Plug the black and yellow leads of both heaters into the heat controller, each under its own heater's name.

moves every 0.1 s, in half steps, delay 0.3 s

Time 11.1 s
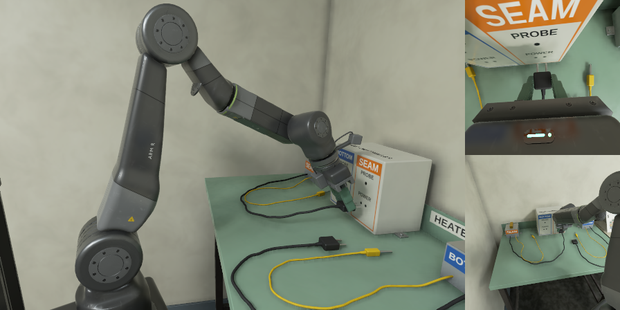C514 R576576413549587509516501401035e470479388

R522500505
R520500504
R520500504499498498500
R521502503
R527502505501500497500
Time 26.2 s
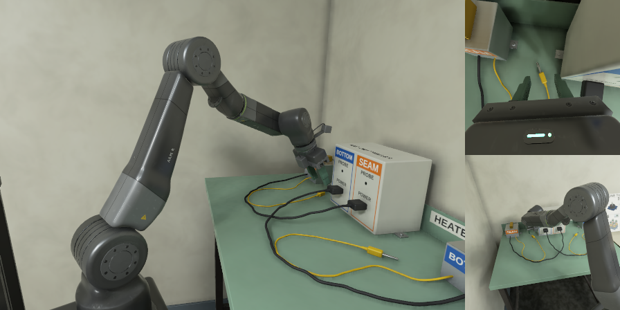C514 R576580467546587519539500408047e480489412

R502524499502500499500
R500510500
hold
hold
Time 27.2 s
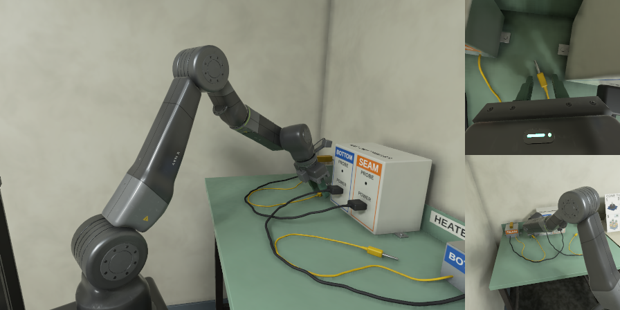C514 R578590467546587520539500408039e483492414

hold
hold
hold
R488480497
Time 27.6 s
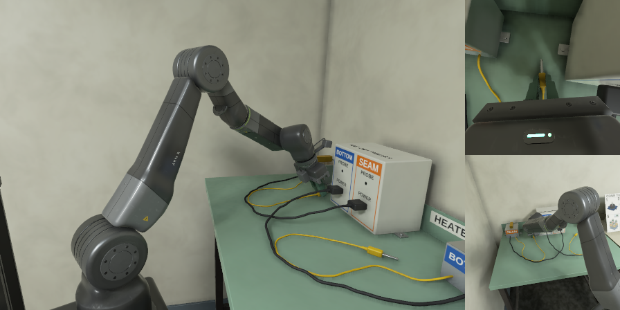C514 R578590467546586520539500408013e483492414

R475458494
R460432491
R450418484500504500500
R453414467500508500500
R462424445498510501500
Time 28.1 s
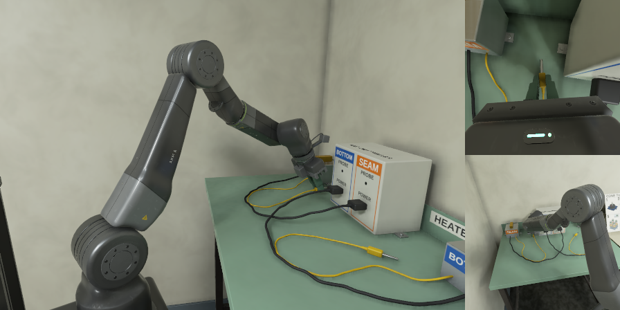C514 R573582466546586520539500408013e477488410

R479444421498514501500
R495466402500516500500
R506482395500516500500
R509490391500514500500
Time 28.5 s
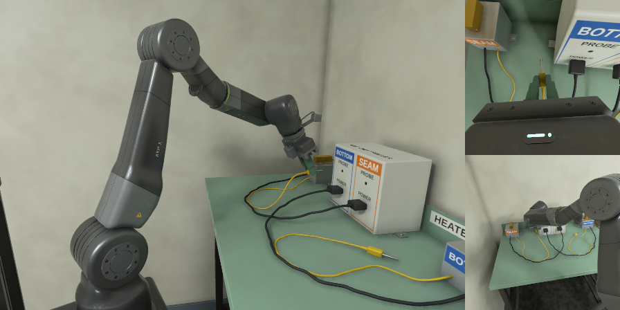C514 R565566455548587516532500405013e466480399

R512494392500514500500
R511494395498514501500
R513492404498510501500
R518494418
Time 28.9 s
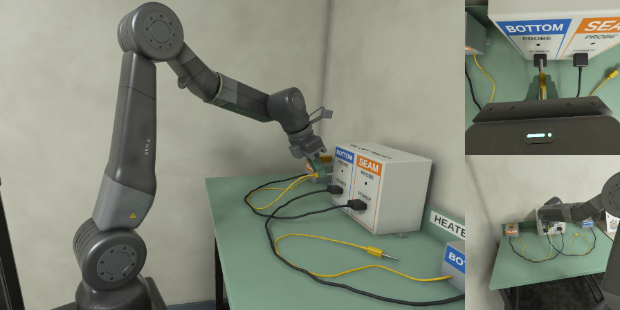C514 R566563432549586511521501402013e461477389

R522496445
R522496472
R513498489
hold
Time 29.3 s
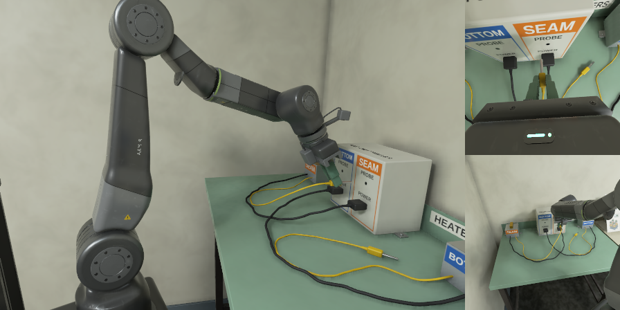C514 R571562414549587509517500401013e460476384

R499498498
hold
R503498501
R515498504
R528500506
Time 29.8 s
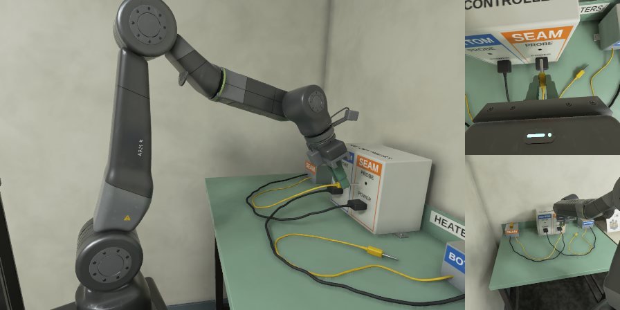C514 R572562413549587509517500401013e461477385

R529500506
R527500505501500497500
R524498504
R525500506
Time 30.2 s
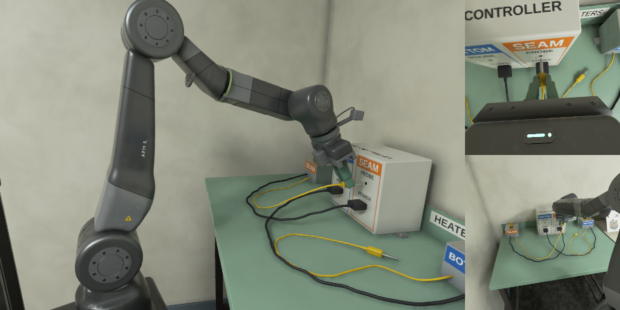C514 R577562414549587508517500401013e465478386

R527500505
R527502505501500497500
R527502505500500496500
R529504506
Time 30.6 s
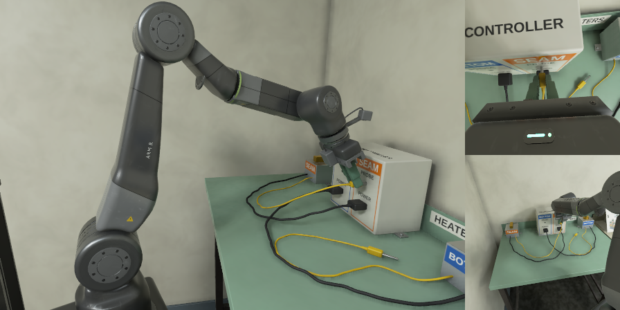C514 R582562415549587509517500401013e469479388

R527504505500500496500
R524504504502500495500
R525504506
hold
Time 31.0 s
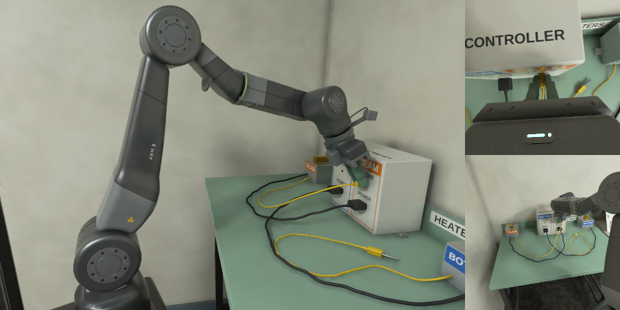C514 R584562415550586508517500401013e472480389

hold
R510500502501500497500
R497498499500500500500
R495498498
hold
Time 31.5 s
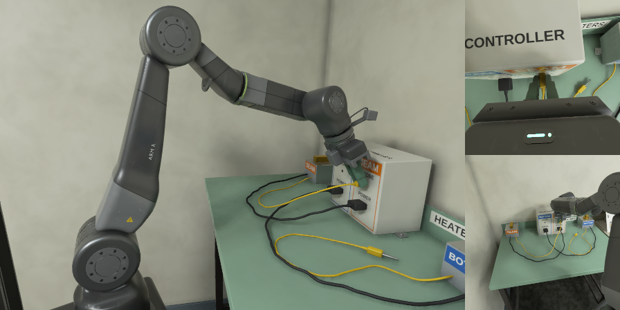C514 R584562415550586508517500401013e472480389

hold
R497498499500500500527
hold
hold
hold
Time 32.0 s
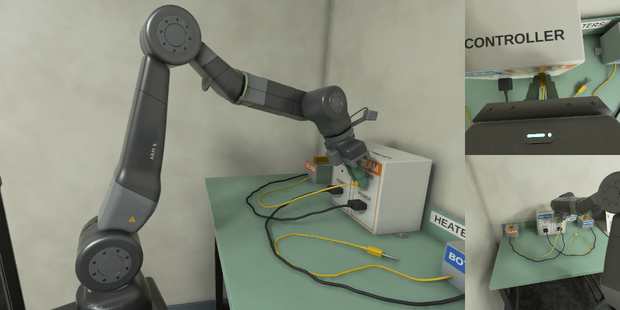C514 R584562415550586508517500401013e471480389

hold
hold
hold
hold
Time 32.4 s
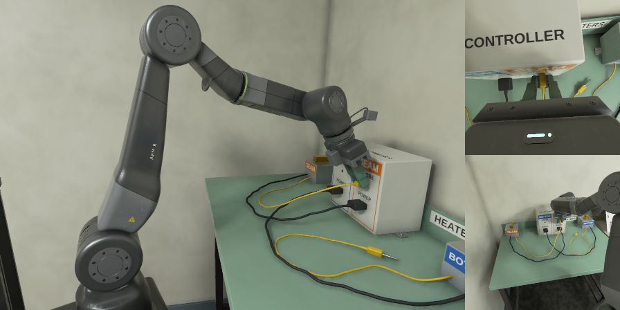C514 R584562415550586508517500401040e471480389

R487482495
R474466488
R466466468500506500500
R467480447500514500500
R481500443500524500500
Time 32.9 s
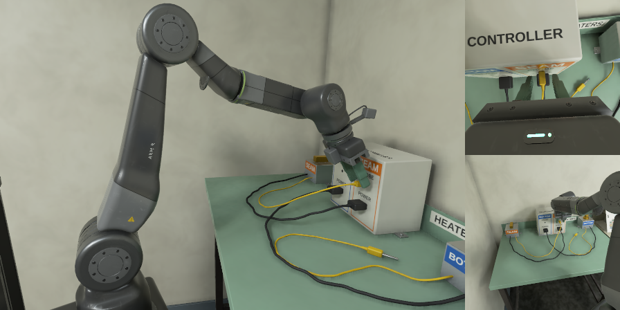C514 R581558414550586508517500401040e467479387

R495518449500530500500
R504528458500534500500
R504528462500536500500
R503526465500536500500
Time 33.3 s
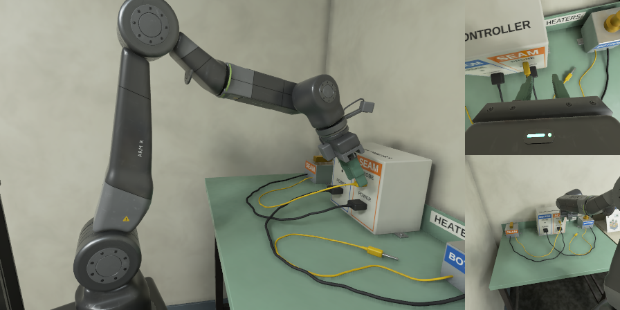C514 R577558403550586501501500400040e463477384

R503524465500534500500
R503524465500534500500
R501526466498534501500
R502528468500536500500
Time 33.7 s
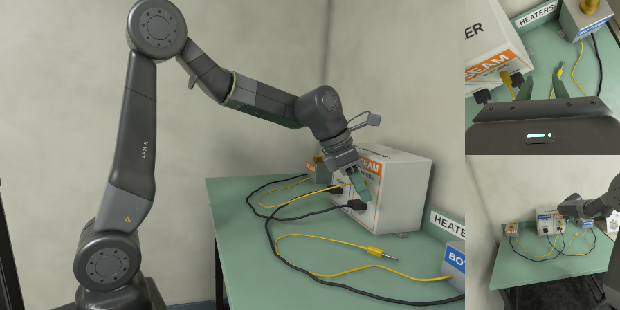C514 R578564395549587487474501403040e467478385

R502530468500534500500
R500532469499530498500
R500532473499528498500
R498528483500520500500
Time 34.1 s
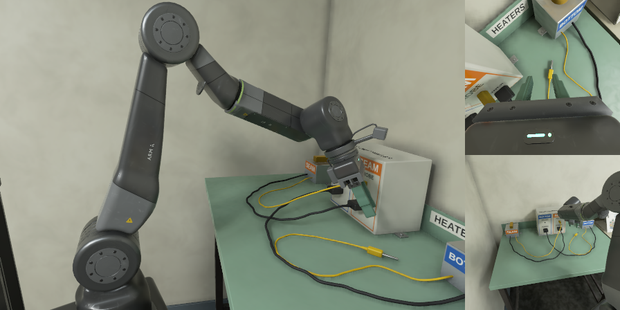C514 R579570388543587475449500414040e473480386

R498522492500512500500
R498512496500506500500
hold
hold
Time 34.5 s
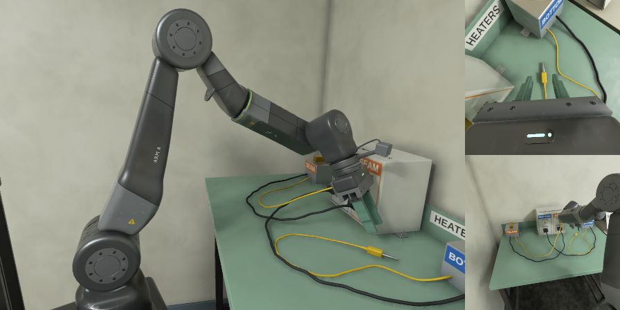C514 R579577383539586468436500423040e477482388

hold
R499514498
R501532497
R503542496500498500500
R502544495
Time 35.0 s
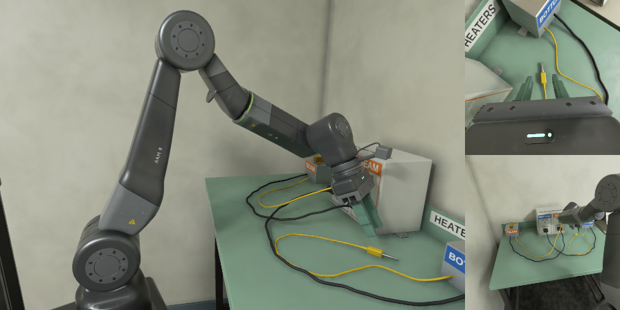C514 R579579383539587468436500423040e479482388

R500534496500498500500
R501524497
R499510498
hold
